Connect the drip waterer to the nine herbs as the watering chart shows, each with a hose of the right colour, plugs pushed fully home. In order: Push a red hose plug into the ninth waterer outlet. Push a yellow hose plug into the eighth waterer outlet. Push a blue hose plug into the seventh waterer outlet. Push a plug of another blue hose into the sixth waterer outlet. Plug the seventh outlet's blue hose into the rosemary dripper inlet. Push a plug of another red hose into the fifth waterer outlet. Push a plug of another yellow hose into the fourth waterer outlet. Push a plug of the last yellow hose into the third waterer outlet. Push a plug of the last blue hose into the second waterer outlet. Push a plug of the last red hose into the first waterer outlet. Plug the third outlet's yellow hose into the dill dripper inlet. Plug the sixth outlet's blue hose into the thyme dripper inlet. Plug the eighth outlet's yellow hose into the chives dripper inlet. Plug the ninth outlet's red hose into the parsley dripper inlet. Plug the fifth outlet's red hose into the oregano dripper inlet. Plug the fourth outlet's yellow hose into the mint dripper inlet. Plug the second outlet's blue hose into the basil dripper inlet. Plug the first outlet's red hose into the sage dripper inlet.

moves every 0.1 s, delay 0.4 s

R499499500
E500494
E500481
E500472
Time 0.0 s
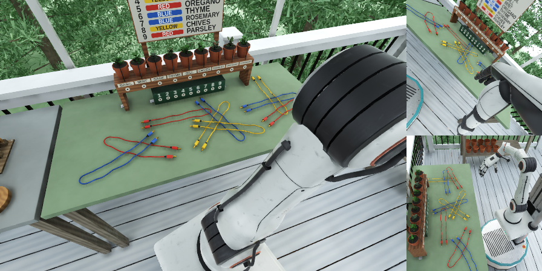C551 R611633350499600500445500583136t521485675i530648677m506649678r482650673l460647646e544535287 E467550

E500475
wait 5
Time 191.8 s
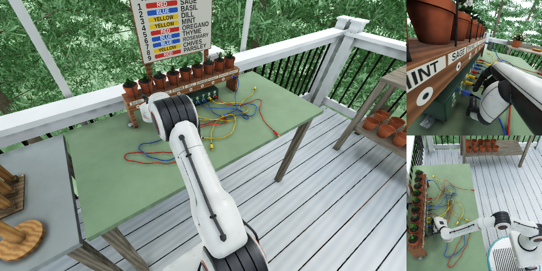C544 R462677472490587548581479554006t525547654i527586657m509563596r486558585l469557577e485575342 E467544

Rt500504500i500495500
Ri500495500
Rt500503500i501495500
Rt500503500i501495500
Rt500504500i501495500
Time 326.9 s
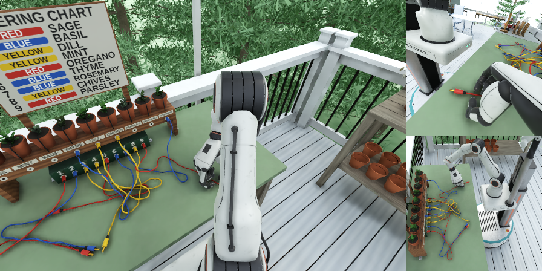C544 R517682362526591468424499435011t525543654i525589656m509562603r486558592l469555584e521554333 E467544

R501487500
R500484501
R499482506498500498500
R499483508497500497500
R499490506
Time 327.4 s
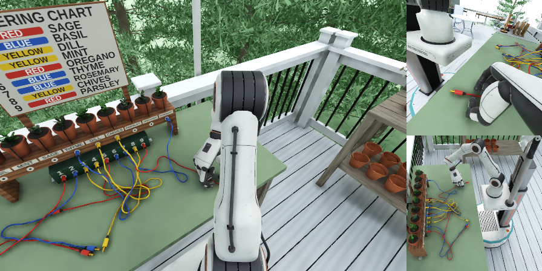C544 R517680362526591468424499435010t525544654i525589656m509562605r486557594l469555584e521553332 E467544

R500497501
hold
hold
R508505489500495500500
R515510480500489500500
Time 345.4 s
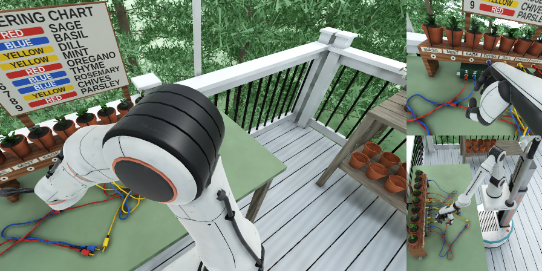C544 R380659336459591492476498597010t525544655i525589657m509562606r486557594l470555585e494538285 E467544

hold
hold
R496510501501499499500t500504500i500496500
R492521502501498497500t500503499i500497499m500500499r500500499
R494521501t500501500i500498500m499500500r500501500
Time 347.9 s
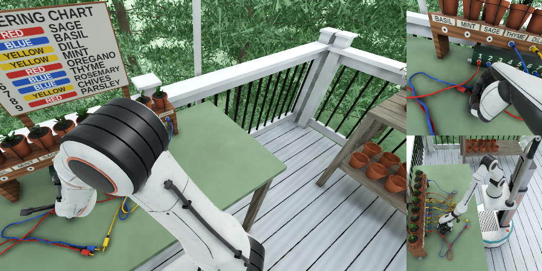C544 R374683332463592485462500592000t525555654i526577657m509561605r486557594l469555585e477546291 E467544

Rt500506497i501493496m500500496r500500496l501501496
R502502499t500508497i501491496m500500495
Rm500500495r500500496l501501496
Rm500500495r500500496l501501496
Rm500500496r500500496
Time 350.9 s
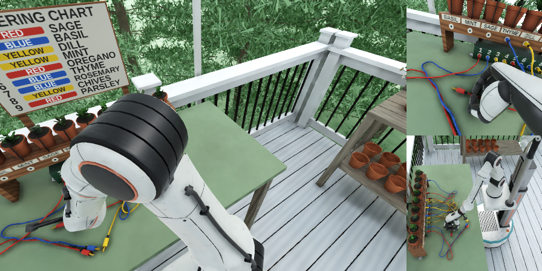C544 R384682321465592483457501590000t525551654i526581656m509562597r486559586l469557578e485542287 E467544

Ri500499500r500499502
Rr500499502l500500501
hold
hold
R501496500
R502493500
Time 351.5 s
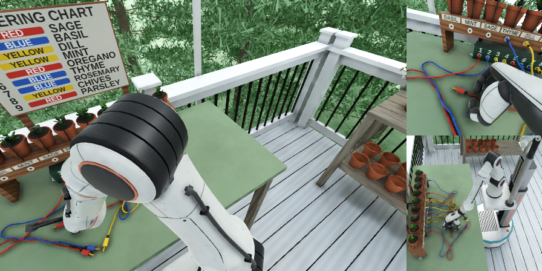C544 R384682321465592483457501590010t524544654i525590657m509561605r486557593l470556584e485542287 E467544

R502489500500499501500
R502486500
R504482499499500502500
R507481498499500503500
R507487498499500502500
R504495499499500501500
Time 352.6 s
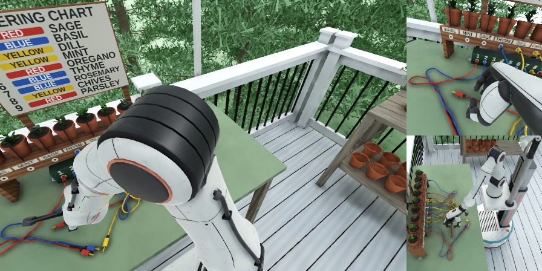C544 R386673321461590481457500590010t524544654i525589657m509561605r486557594l469555585e494538284 E467544

R500499502
hold
hold
R501492497500504500500
R501485494500508500500
R502484492500510500500
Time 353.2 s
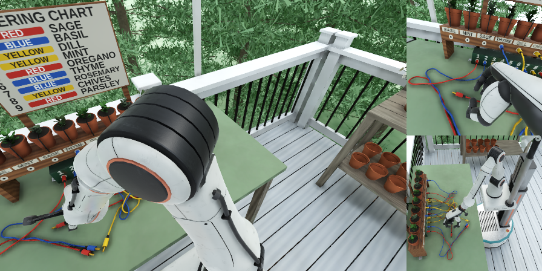C544 R386673321461590481457500590010t524544654i525589657m509561605r486557594l469555585e494538285 E467544

R503489492500511500500
R503498492500511500500
R502513495500510499500
R501520498500507499500
R501513500500503500500
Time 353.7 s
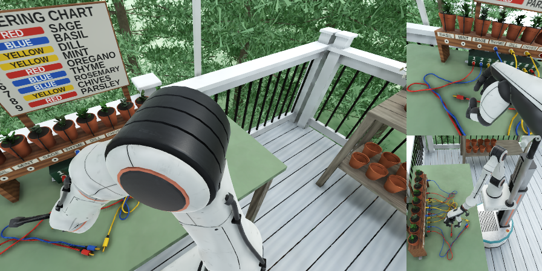C544 R386667319459590486468500595010t524544654i525589657m509561605r486557594l469555585e497537282 E467544

hold
hold
hold
R490505500500496500500
R479510500500492500500
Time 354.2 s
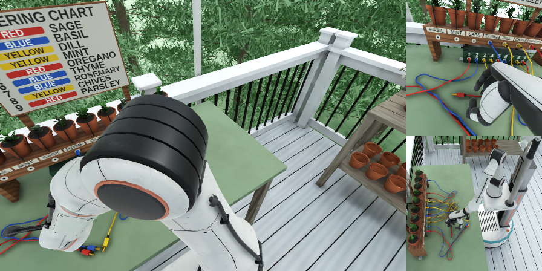C544 R387673318458590492481500598010t524544654i525589657m509561605r486557594l469555585e492538281 E467544

R474512500500491500500
R478511500500491500500
R487511500
R496511500
R500509499500500501500
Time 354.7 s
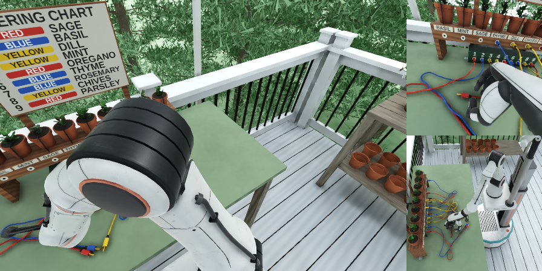C544 R381676318459590489473500596010t524544654i525589657m509561605r486557594l469555585e487540282 E467544

R501507499
R501503500
hold
hold
Rt500505500i500495500
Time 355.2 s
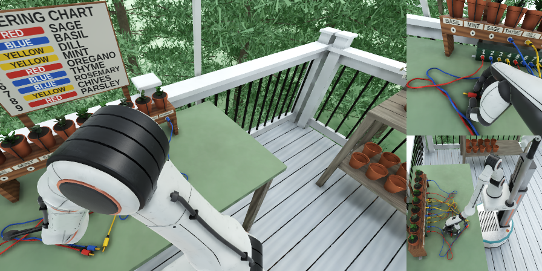C544 R376682317460590486467500594010t524544654i525589657m509561605r486557594l469555585e479544284 E467544

hold
Ri500495500
Rt500502500i500495500
Ri500495500
Rt500503500i501495500
Rt500503500i500498500
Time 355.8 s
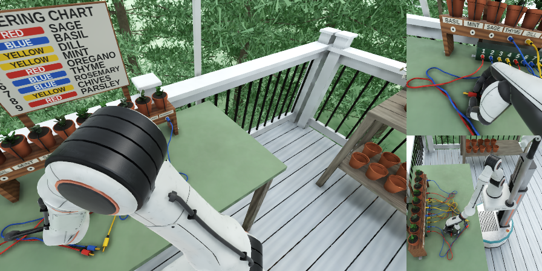C544 R376683317460590486467500594005t524548654i525586657m509561605r486557594l469555585e479544284 E467544

Rt500500499i500499499
Rt500502499i500497498m500500497r500501496l501501497
Rm500500495r500500496l501501496
Rr500500496
Rt500503499i500497499m500500495r500500496l501501496
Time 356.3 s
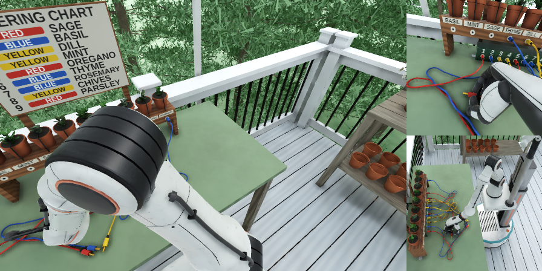C544 R376683317460590486467500594000t524550654i526581657m509561605r486557594l469555585e479544284 E467544

Rt500502500i500498500m500500496r500500496
Rm500500496r500501496l500501497
Rm500501498r500502498
R501498500t501505498i501495497m500501500r500501500
R501494500t501511495i502490494m500501500r500501500
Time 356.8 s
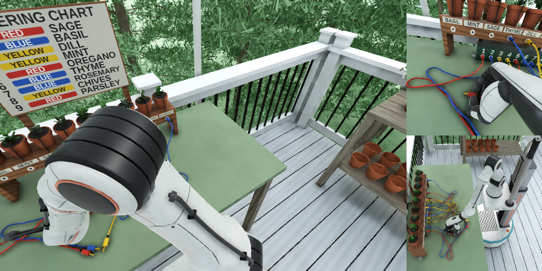C544 R376683317460590486467500594000t524550654i526580656m509562600r486557589l470556581e479544284 E467544

R501489500t501512495i502489494m500501497r499501497l500500498
R501486500t501510496i502491496m500500496l500501497
R505479500500502500500i502490496m500500496r500501496l500501497
R514469501501505500500m500501497r500501497l500501497
R524466502501509501500t501511495i501489495r500502498
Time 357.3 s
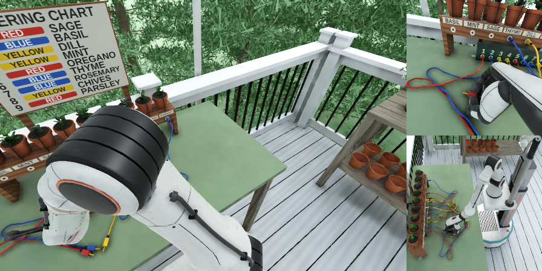C544 R376682317460590486467500594000t525551654i526579656m509563596r486559585l470558577e479544284 E467544

R532473503502514501500t502514493i502487493m500501498
R537480503503517500500t502516492i503485492r500501499
R538483503503517499500t502518490i503483490
R539483504502517499500t503520489i504482489
R539483505502517500500t503523487i501480487
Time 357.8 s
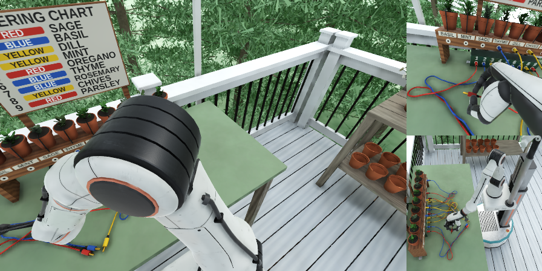C544 R381669318458590490475499597000t525551654i526579656m509564590r486560580l469559573e491538281 E467544

R538484508503518499500
R537485511503518498500t505524488i504478487
R535487515502517498500
R533489520502517499500
R533490524503518499500
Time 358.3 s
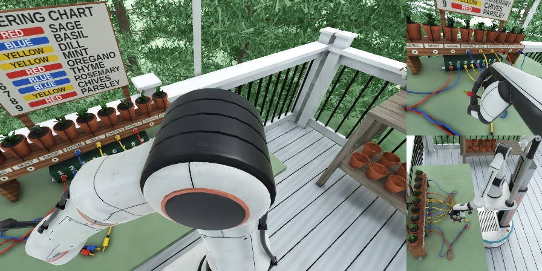C544 R399659321456590507504494600000t524552654i529578656m509564589r486561580l469559572e507534277 E467544

R531491525503518498500
R531491526503518498500
R531491527503518498500
R532490527503519498500
R530491526503518498500
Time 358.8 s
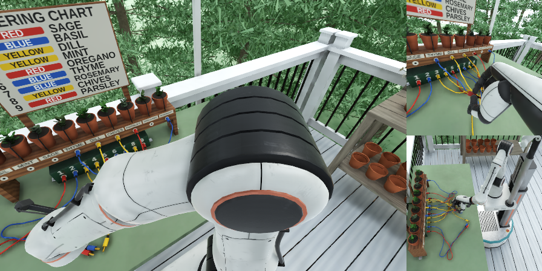C544 R420651331463589527538489592000t524552654i526578657m509564589r486561580l469559572e515533276 E467544

R529491528503518497500
R528492529503519497500
R524494534503516497500
R519497541503512498500
R514499547502507499500
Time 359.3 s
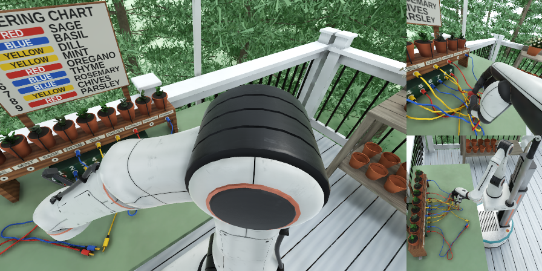C544 R435646345475589539564485576000t524552655i526579657m509564589r486561580l469559572e514533277 E467544

R510500550502503499500
R509501551
R509501551
R509501551
R508501551
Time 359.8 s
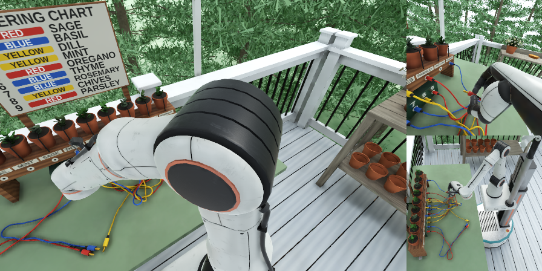C544 R449644367490588546581480555000t524552655i526579657m509564589r486561580l469559572e508534282 E467544

R503506550
R495516544
R493517532
R496509515
hold
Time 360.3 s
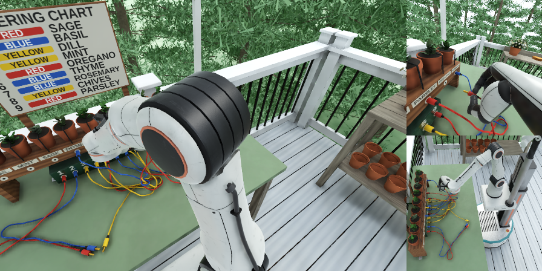C544 R453645395491588547581479555000t524552655i526579657m509564589r486561580l469559572e501537291 E467544

Rt504522488i504480487
Rt504518491i504483490m500500499r499501498l500501499
Rt503513493i502487493m500501497r499501497l500501498
R500499501499500500500t503511495i502490495m500500499r500501498l500501499
R499499504496501498500r500501500l501500500
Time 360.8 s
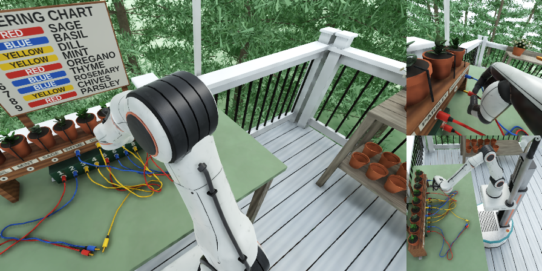C544 R450651408491588547581479554000t524552655i526579657m509564589r486561580l469559572e493541300 E467544

R497499506494502496500r500500501l501499501
R496499507493502495500
R496499507494501496500t502512494i502489494m500500501
R496499508t503515492i503486492l501500501
R496499507t503517491i503484491m500500501
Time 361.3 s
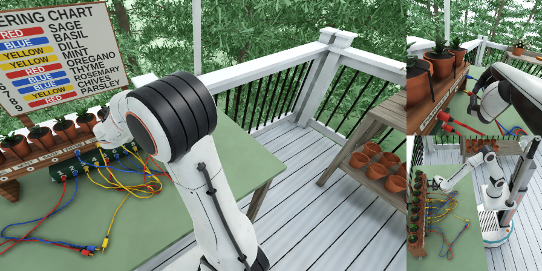C544 R450651409493589546581479554000t525552655i526579657m509564587r486562578l468560571e492542301 E467544

R498499506
R498498504t502513493i502488493m500500499l500500499
R499498503t502512494i502489494
R499497502m500500501l501500500
R499498503t503515492i503486492m500500501l501500501
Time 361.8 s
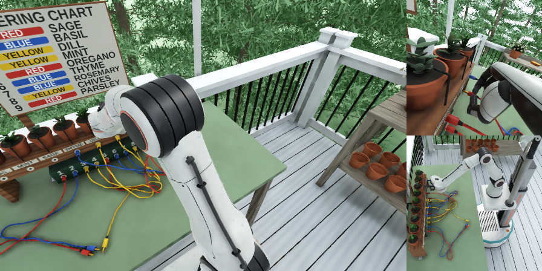C544 R447651413499592538581479554000t525552655i526579657m509564588r486562579l469560572e488545306 E467544

R499498503t503517491i503484491
R498498503t504519490i504482489
R498498504t504522488i504480487
R498498504t505524487i505478486
R499498503
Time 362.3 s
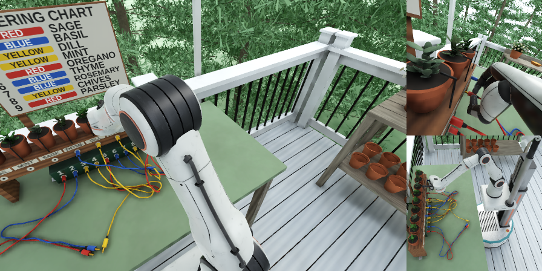C544 R446650414498592538581479554000t524552655i526579657m509564588r486562579l468560571e488546307 E467544

R499498502
hold
hold
R500499501t504520489i504481488
R501499500500500500500t502509496i502492496
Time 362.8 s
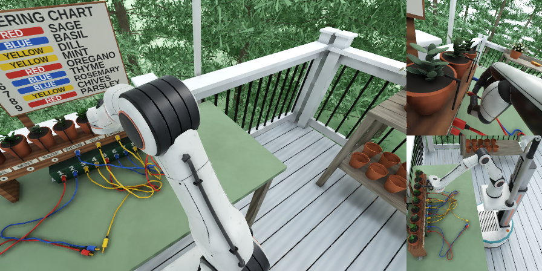C544 R445650416498592538581479554000t524552655i526579657m509564589r486562579l468560572e487546308 E467544

Rt500499500i499500500
R501499500i500501500
R503500496503499502500t500498500i500502500
R507501492506499504500t500498500i500502500
R509501489507499505500t500496500i499505500m500500501r500500501l500500501
R508500490507498504500t500495499i499506499m500499507r500499502l500499502
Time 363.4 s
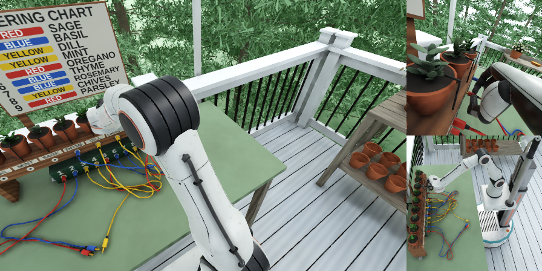C544 R445650416499592538581479554000t524551655i526579657m509564589r486562579l468560572e487546308 E467544

R504500494504499502500t500497500m500499508r500497508l501497507
R502500498501500501500t500501500i500501500m500500508r500496510l502497509
R501500499m500500506r500499506l501499505
Rm500500503r500501504l501500502
Rm499500503r500500503l500500502
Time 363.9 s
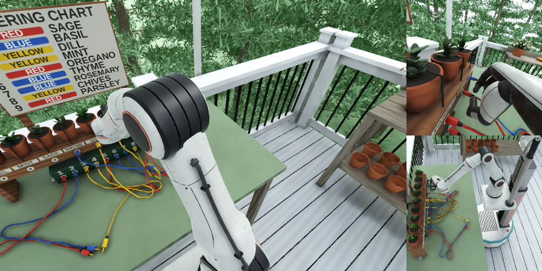C544 R448651413492588547581479554006t524546655i525585657m509564591r486561580l468559573e491543303 E467544

Rm499500503r500498504
Rm500500503r500499502l500500502
R501499499m500500503r500499502l501500502
Ri500500499r500500501
Rm500499502l501499501
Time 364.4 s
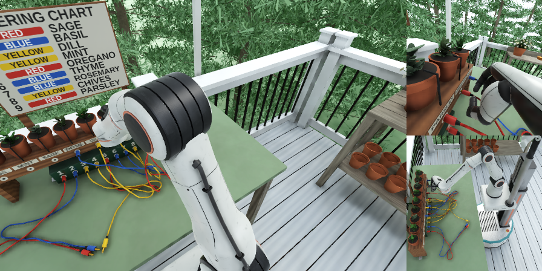C544 R448651412491587548581479554006t524547655i525586657m509563600r486559591l469556581e491543303 E467544

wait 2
Rt500505500i500495500
hold
Ri500495500
Rt500503500i500495500
Ri500495500
Rt501503500i501495500
Rt501504500i501495500
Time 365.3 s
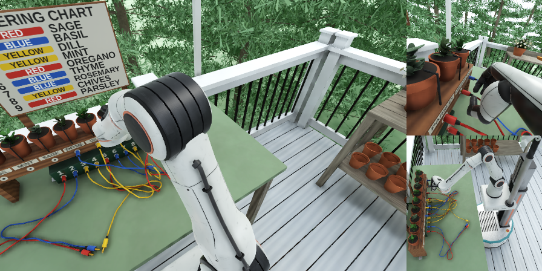C544 R448651412491587548581479554000t524551655i525583657m509562605r486557594l470555584e491543303 E467544

Rt501504500i501495500
R500499500t500502499i500497499
R499499502t501505497i501495497m500500498r500500498l500500498
R497499504i501494497m500500496r500500496l500501497
R496498505m500500496r500500496l500501497
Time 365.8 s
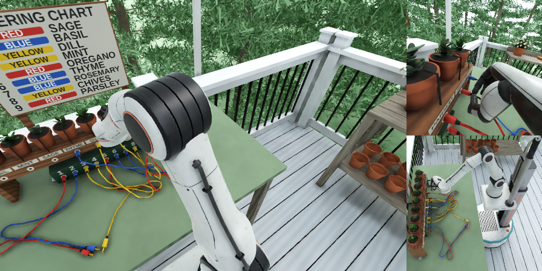C544 R448651412491587548581479554000t524554655i527577657m509561605r486557594l470555584e491543303 E467544

R494497507m500500497r500501497l501501498
R493497508t502506498m500500497r500501497l501500498
R492497509i501494497m500500497r500501497l500500498
R493498508
Rt502507497i501492496m500501497r499501497l500501498
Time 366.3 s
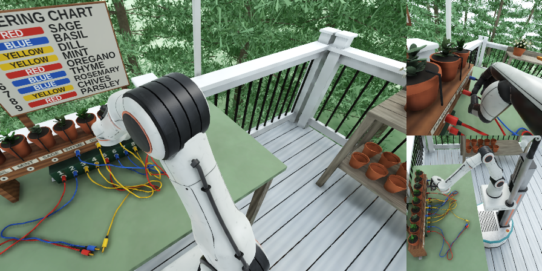C544 R447651413491587548582479554000t523555655i527576657m509562602r486557591l470556582e490543304 E467544

R493497507
Rt503508496i502491495m500500497r500501498l501501498
hold
Rt503509496i502490495m500500498r500501498l501500498
Rt503510496m500501498r499501497l500500498
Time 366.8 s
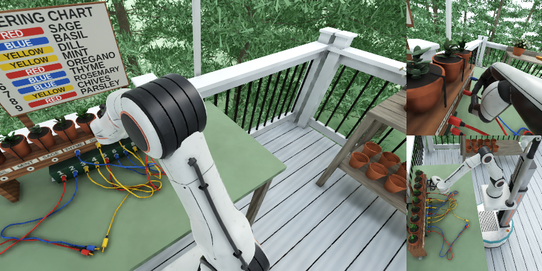C544 R446650414492588548582479553000t522555655i526576657m509563597r486558586l469557578e489544305 E467544

Rt503510495i502489494m500501498
R496498505t503508496i502491495m500500499r500500499
R500499500t503500498i501499497m500498504r500498503l501498503
R502499498t502492500i499509499m500499505r500499505l500499505
Rt501489500i498512499m499500510r500499505l500499504
R502490497497494501500t500490501i498511501m499500508l500500502
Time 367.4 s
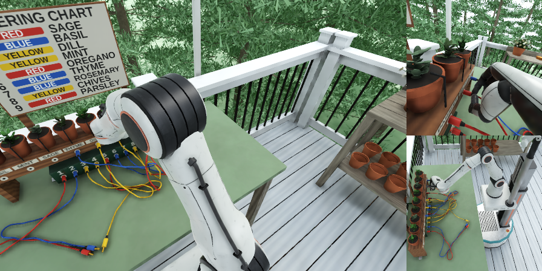C544 R446650414492588548582479553000t522556654i526576657m509563593r485560582l469558575e489544305 E467544

R503473496493484502500m500500507r500500503l501500502
R507464488491477502500i500501500m500500503r500500503l501500502
R510469476490474501500r500500503l501500502
R507480467490473500500r500500503l500500502
R499492462491474500500r500500503l500500502
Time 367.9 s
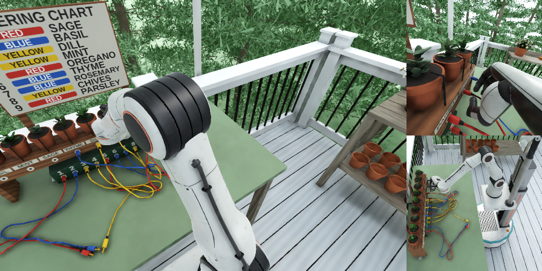C544 R446649413489588546580480557008t524546654i525588656m509562603r486558588l469556579e493542302 E467544

R492501460491474499500r500499502
R489505460492473498500l501499501
R488505462493474498500l501499501
R489503464494476499500
R489502466494477499500
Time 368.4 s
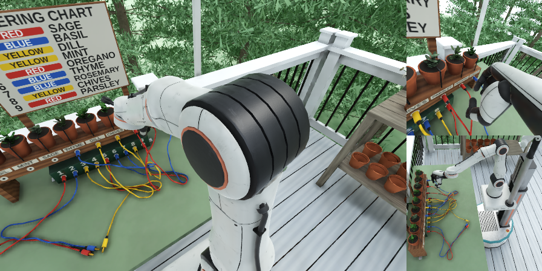C544 R447637398472594520544494589010t524544654i525589657m509562605r486558593l469556583e514534283 E467544

R489501465495477499500
R488500465496477499500
R487500464496476499500
R487500464496476500500
R487500463497475500500
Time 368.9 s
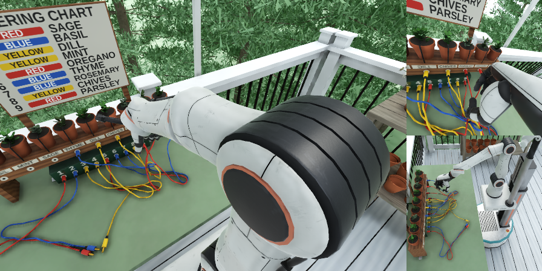C544 R441639377473596496499504600010t524544654i525589657m509562605r486557594l470555584e523533273 E467544

R486500461497474501500
R486502459497473502500
R486506458497473503500
R485512459496473504500
R486519463496473505500
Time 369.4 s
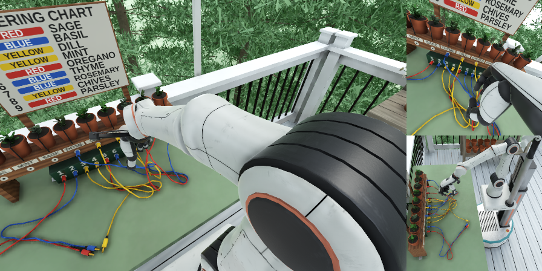C544 R435639356482596481455509589010t524544654i525589657m509562605r486557594l470555584e527534268 E467544

R488525466495473505500
R490529469495474506500
R489532470494474506500
R490534471493474506500
R491536475493475506500
